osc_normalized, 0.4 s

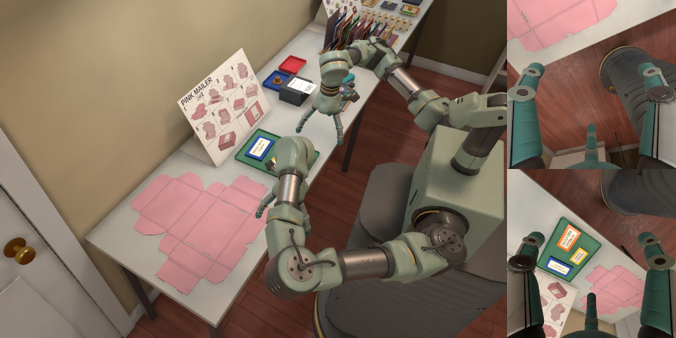R 420 -169 253, 0 0 -100, 0 100 0, 142, tips 0 -82 147, 71 41 147, -71 41 147. L 413 184 232, 0 0 -100, 0 -100 0, 142, tips 0 82 147, 71 -41 147, -71 -41 147. Base. Camera 255 780 1105, 27 -61 -75, -92 -40 0

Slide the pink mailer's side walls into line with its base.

[-0.003, 0.015, 0.003, 0.000, 0.000, 0.000, -1.00, 0.000, 0.000, 0.000, 0.000, 0.000, 0.000, 0.000, 0.000, 0.000, 0.000, 0.012, -0.002, 0.000, 0.000, 0.000, -1.00, 0.000, 0.000, 0.000, 0.000, 0.000, 0.000, 0.000, 0.000, 0.000, -0.021, 0.716, 0.014]
